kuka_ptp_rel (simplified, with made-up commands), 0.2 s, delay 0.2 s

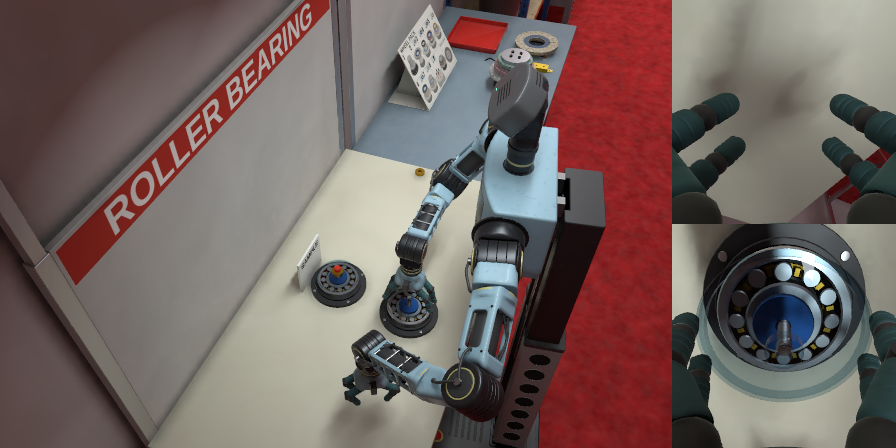R joints 30 11 -78 102 31 -98 -90, 276 40 80, 0 0 -100, -99 16 0, 112, tips 18 -68 130, 19 69 129, -19 69 129, -19 -69 130. L joints -7 79 -30 117 60 -64 58, 318 367 83, 0 0 -100, -93 -37 0, 59, tips 19 38 120, 19 -38 120, -19 -38 120, -19 38 120. Torso joints 883. Base. Camera 146 1085 1499, 21 -66 -72, -97 -25 -5

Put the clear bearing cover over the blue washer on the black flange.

R: PTP_REL {A1 -0.20, A2 -0.05, A3 -0.27, A4 -0.91, A5 -0.28, A6 0.91, A7 -0.23}
R: GRIP(105.9)
L: GRIP(59.8)
